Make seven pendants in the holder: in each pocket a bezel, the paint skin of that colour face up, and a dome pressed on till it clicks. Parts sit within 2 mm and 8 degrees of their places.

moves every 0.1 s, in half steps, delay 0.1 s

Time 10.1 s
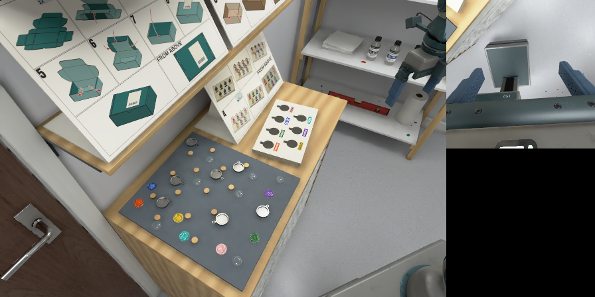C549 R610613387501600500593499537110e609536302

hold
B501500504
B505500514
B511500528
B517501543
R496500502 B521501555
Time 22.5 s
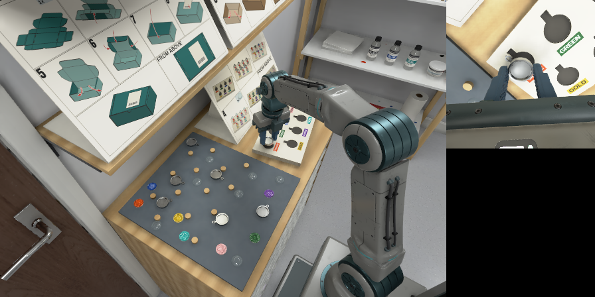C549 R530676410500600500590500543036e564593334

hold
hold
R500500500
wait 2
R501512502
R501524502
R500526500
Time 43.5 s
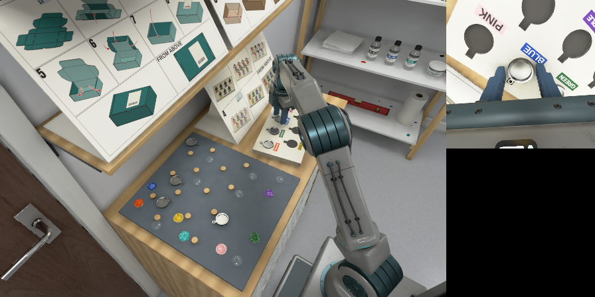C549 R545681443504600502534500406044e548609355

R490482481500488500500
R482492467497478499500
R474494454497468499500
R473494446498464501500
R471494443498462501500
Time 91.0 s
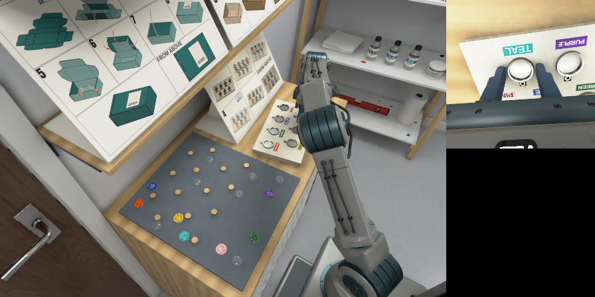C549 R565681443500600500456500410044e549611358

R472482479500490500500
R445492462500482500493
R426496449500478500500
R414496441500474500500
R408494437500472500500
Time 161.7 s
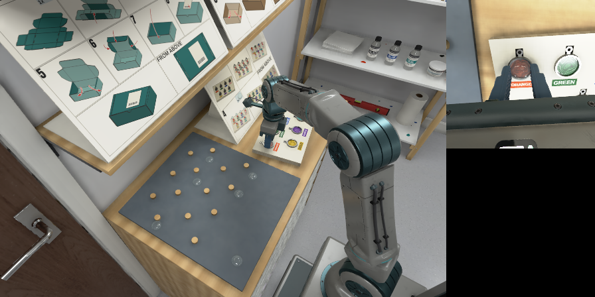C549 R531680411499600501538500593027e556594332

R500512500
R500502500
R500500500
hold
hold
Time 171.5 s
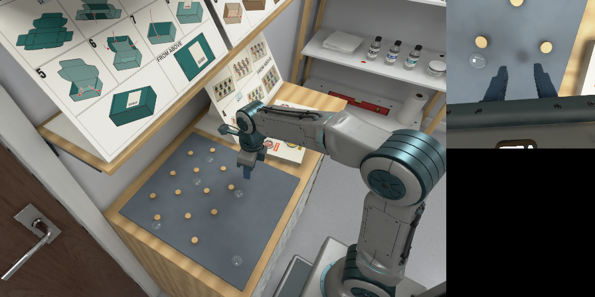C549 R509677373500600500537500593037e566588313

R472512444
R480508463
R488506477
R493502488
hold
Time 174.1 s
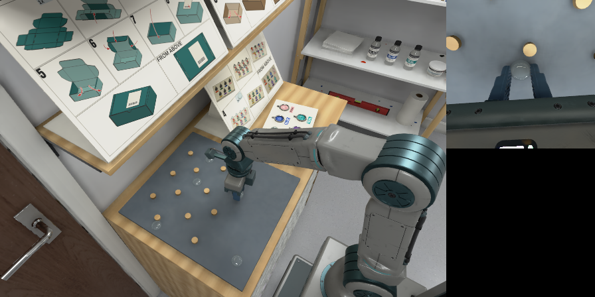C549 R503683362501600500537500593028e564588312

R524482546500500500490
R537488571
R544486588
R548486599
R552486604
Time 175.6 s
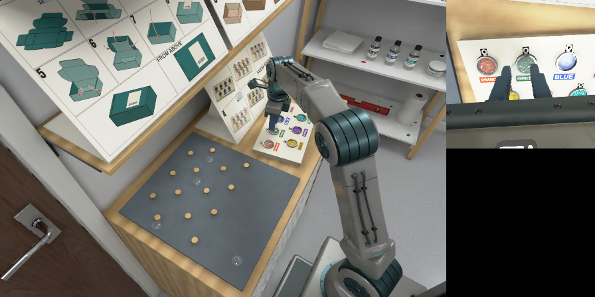C549 R537673428500600499537500593027e553599343

R529508559
R522506543
R513504525
R508502514
R503502507
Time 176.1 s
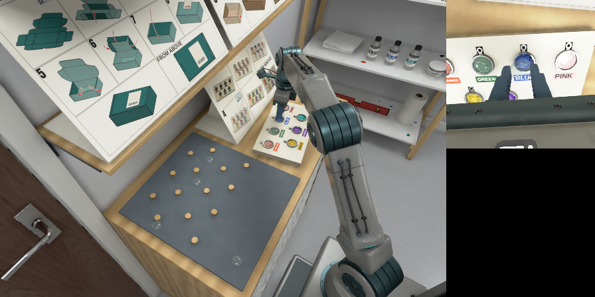C549 R545675442500600500537500593027e553607355

hold
hold
hold
R500510500
R500522500
R500524500
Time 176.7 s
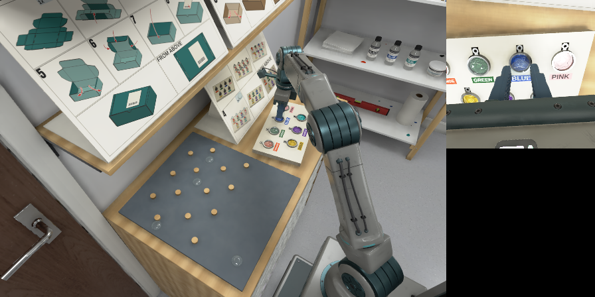C549 R545676443500600500537500593027e553607356

R500518500
R500516500
R500516500
R500518500
R500522500
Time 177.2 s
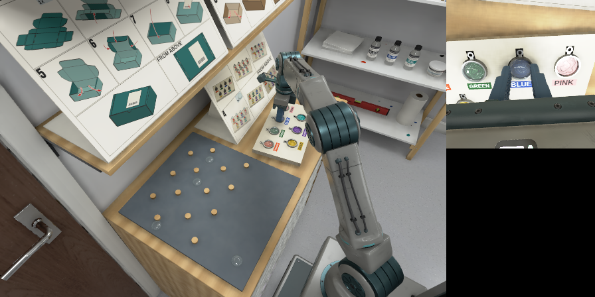C549 R545680443500600500537500593027e553608357

R500524500
R500520500
R500510500
R500502500
R500500500
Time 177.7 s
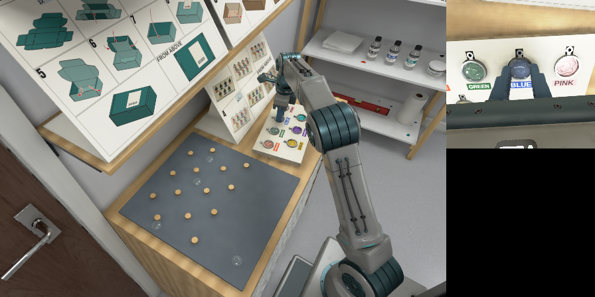C549 R545680443500600500537500593027e553608357

hold
hold
R500500500500500500510
hold
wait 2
R500492500e493502499
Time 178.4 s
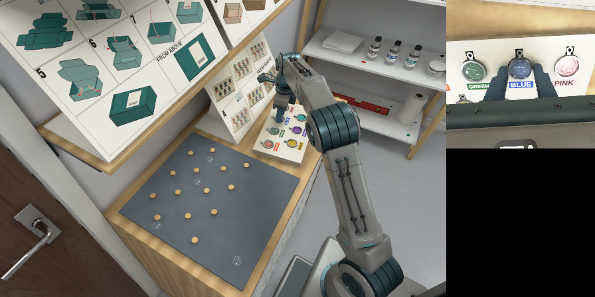C549 R545680443500600500537500593037e553608357

R500478500
R489474489500498500500
R474482474
R455490454500496500500
R438494440500496500500
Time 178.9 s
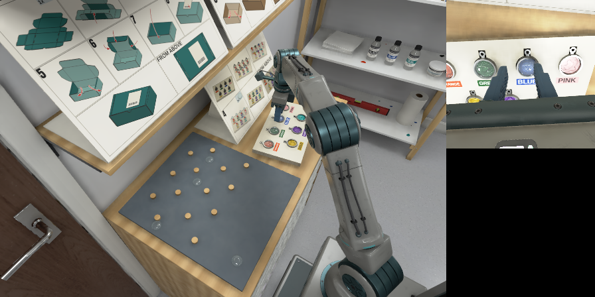C549 R542676440500600500536500593037e552606354

R428494428500494500500
R423494422
R423494422500494500500
R423496420498494501500
R423498422497494499500
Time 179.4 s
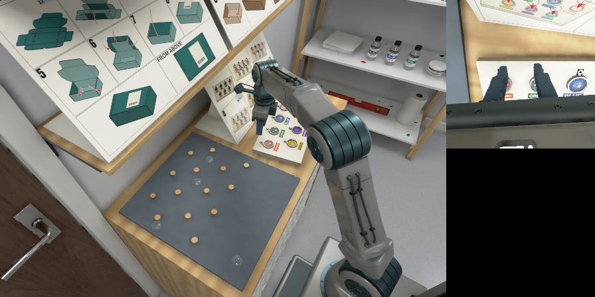C549 R523675421500600501531499595037e549600340

R422500422499494498500
R419502426500494500500
R413506433500492500500
R409510445498492501500
R405514460498492501500
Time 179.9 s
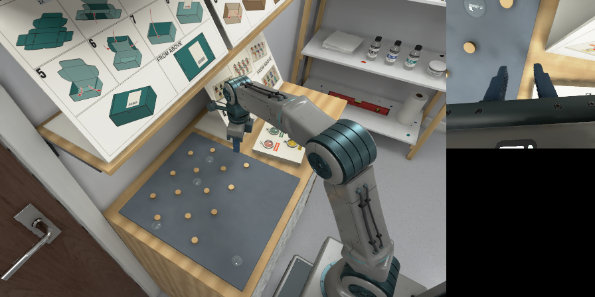C549 R502676403501600500525500597037e547597330

R412516472500494500500e452522499
R423516482500494500500
R441514488
R461510495
R477506497501498502500
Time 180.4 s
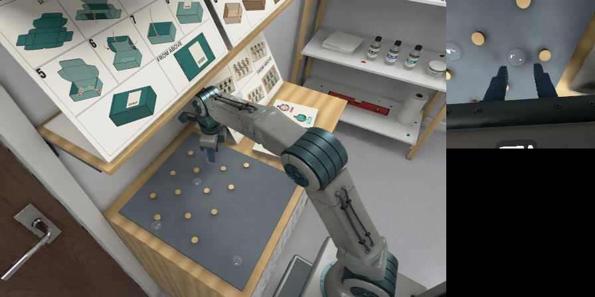C549 R482679397501600500521500598037e536602331

R488502497
hold
hold
R500500500
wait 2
R498512501
R496522502
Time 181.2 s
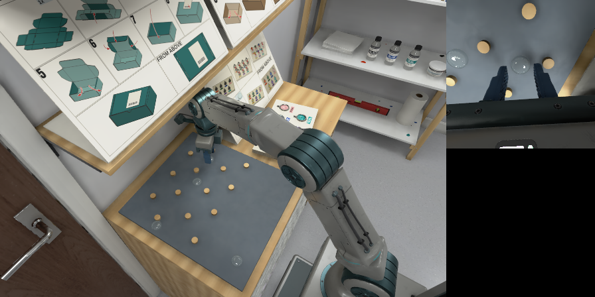C549 R480680397500600500520500598037e534603331

R498522501
R500512500
R500504500
hold
R500500500500500500486
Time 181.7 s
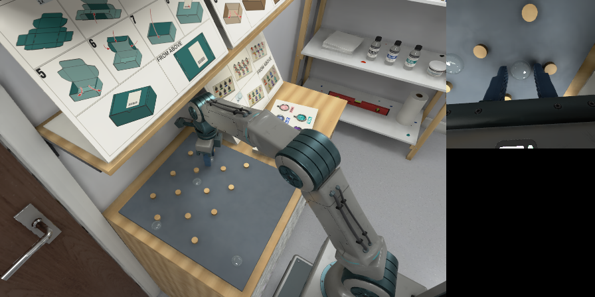C549 R479684397500600500520500598037e533604331

hold
R500500500
hold
R500500500500500500495
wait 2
R500484500
R504470500
R524468505
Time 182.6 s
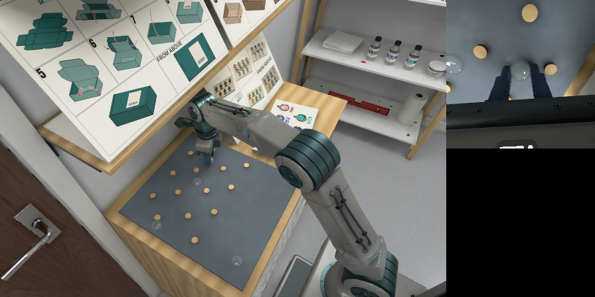C549 R479683397500600500520500598028e534604331

R548478510500500500490
R574482516
R592480522
R599480534499502498500
R596482548
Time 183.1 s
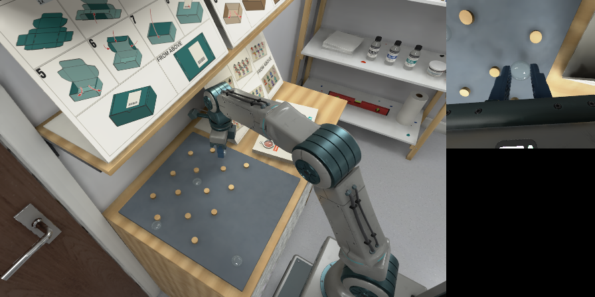C549 R493677400500600500520500598027e542598330

R588488565
R582492576500500500500
R574494584
R569496586e499522548
R570498588e497526554
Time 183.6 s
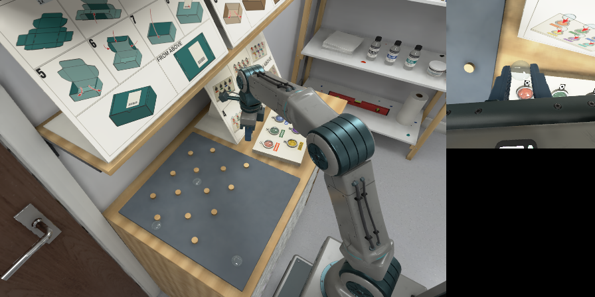C549 R517673418500600499521501598027e548600340

R570500588
R571500587
R571502585
R571504585
R573504584502498499500
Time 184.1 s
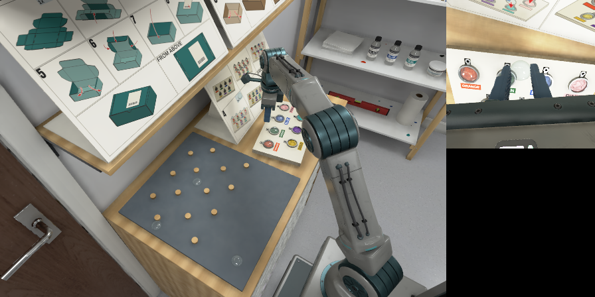C549 R533673438500600499521501598027e550606353

R565506577
R555506564
R540508548
R530506535501500502500
R517504521
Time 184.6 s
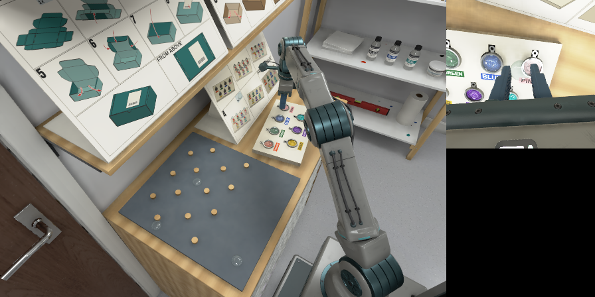C549 R549674456501600500520500598027e555617368

R511502511
R504502505
hold
hold
hold
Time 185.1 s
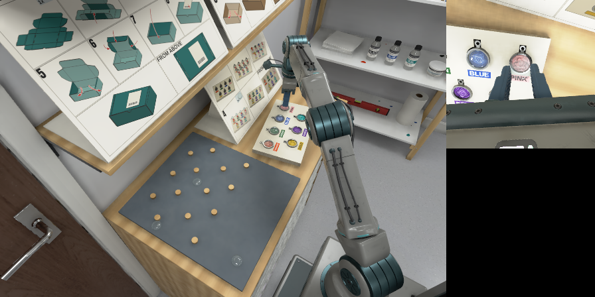C549 R552675459500600500520500598027e557619371

R500510500
R500520500
R500524500
R500518500
R500516500
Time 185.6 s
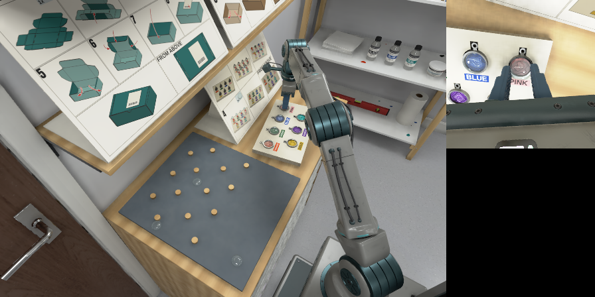C549 R552679459500600500520500598027e557619371

R500516500
R499516498
R499522498
hold
R499518498
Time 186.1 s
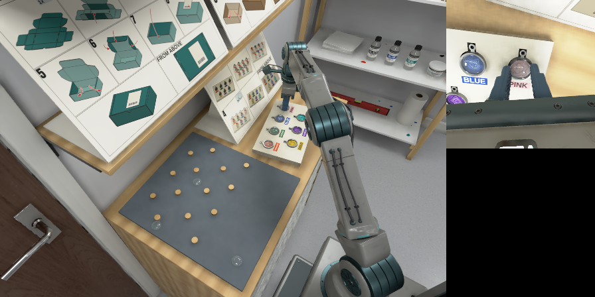C549 R552680459500600501520499598027e557619371

R499510498
R499500498497500499500
R500498500
hold
R502498499
hold
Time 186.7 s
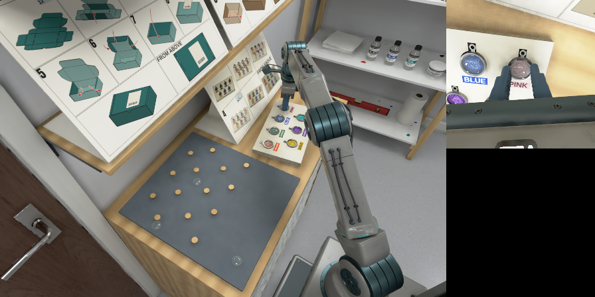C549 R552680459500600500520500598027e557620371

hold
hold
R500500500500500500510
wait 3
R500498500
R500486500
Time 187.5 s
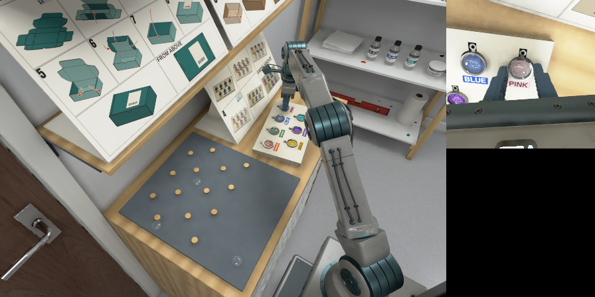C549 R552680459500600500520500598037e557619371

R497474497
R485476480
R468486461e478472464
R448494439
R436494425
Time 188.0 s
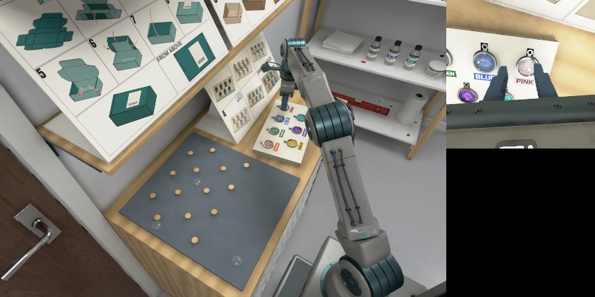C549 R548676454500600500520500598037e553614365

R430494417
R429494415
R429496413
R430496410
R430498412
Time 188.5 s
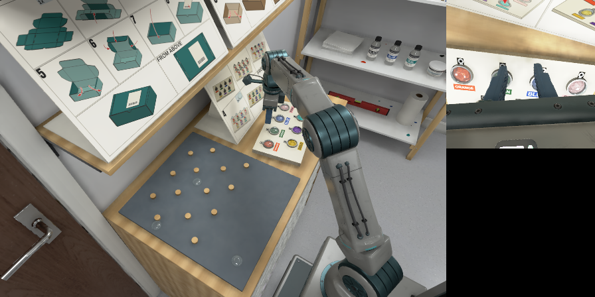C549 R531675435500600500520500598037e549604350

R429498413
R429500413
R427500414
R426504416
R423504420e485492459
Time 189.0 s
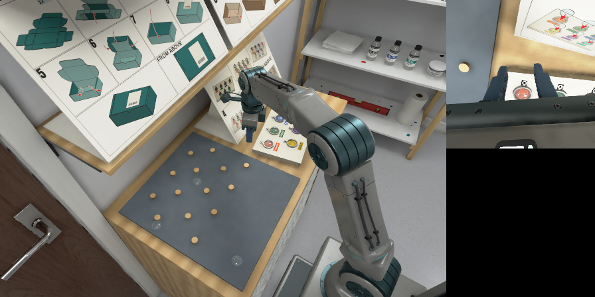C549 R513675413500600500520500598037e548597335

R421506421
R419508421
R418510424
R417510427
R418510430
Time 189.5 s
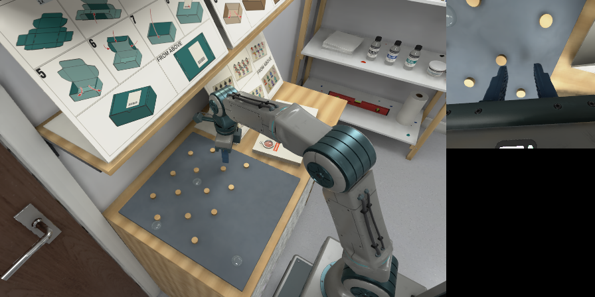C549 R492677393500600500520500598037e544596325

R422510433
R433510444
R445508452
R462506466
R475504476
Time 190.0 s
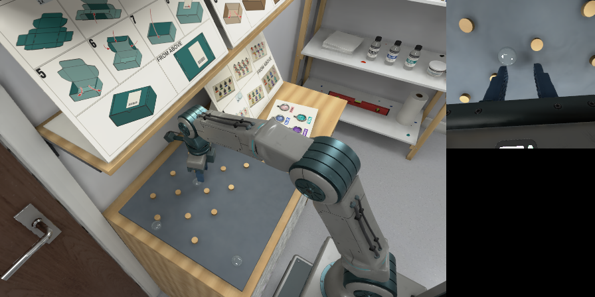C549 R473679376500600500520500598037e537599321

R486502488
R493500494
R497500499
hold
hold
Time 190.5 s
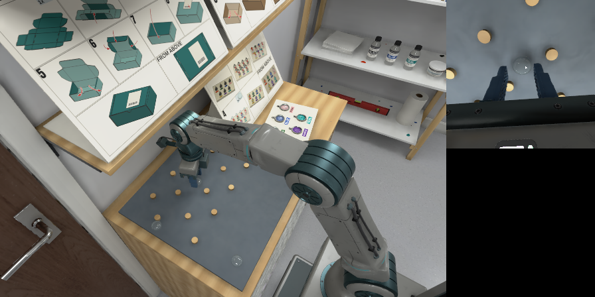C549 R470680374500600500520500598037e536599320

R502510504
R502520504
R502522504
R501514502
R500508500
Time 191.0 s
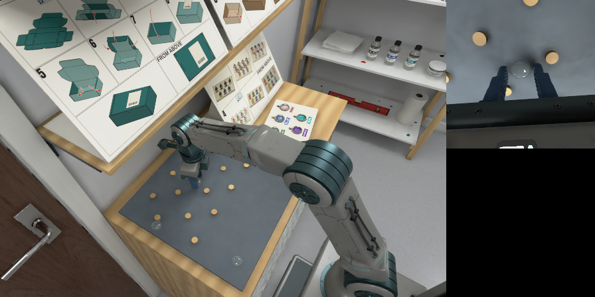C549 R470683374500600500520500598037e535600321

hold
hold
R500500500499500498486
hold
hold
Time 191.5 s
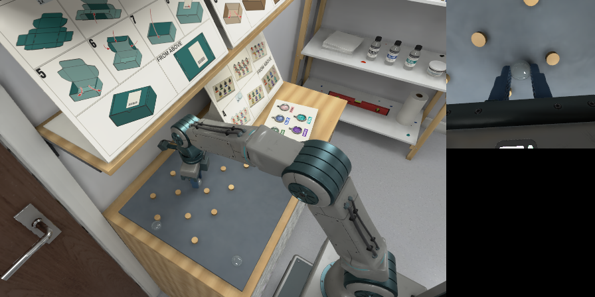C549 R470684374500600500520500598028e535600321

hold
R501500502500500500495
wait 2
R500500500
hold
R500498500
R500484500
R504472500
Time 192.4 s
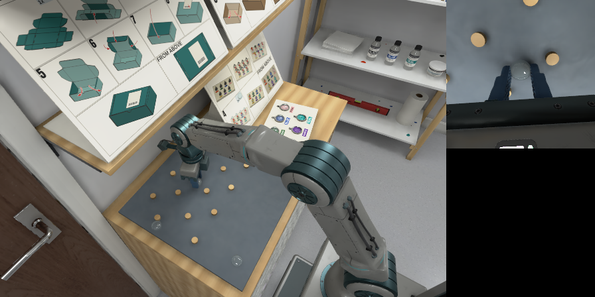C549 R470683374501600500520500598028e534600321

R524472510
R546482522500500500490
R571488535
R589488541
R599486545
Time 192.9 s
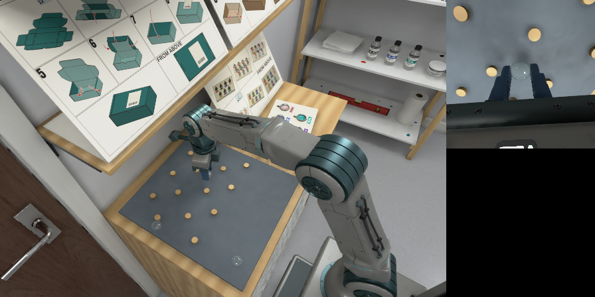C549 R481678379500600500520500598027e541597321

R603486548
R605486549
R605488547
R605490547
R603492548
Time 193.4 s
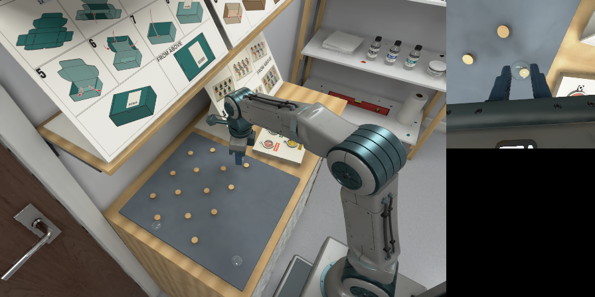C549 R507675391500600500520500598027e554592322

R603494550
R603496550e520496507
R603498548e516498508
R600500547e514498513
R592502544e513500516
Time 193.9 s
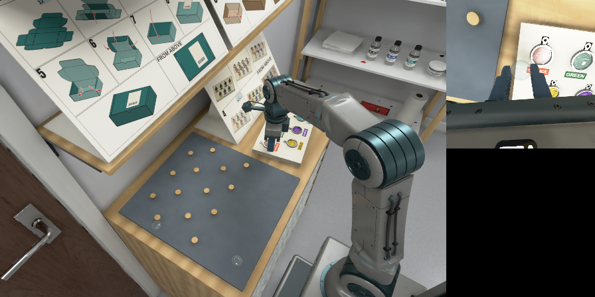C549 R534674403500600499520501598027e561590324

R579506538e508502518
R560506529e504504516
R543504521
R525504513
R514502507
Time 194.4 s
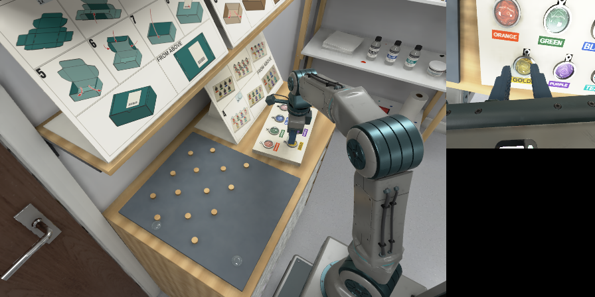C549 R551675410501600499520501598027e563591328

R506500504
hold
hold
hold
R500512500
R502524499
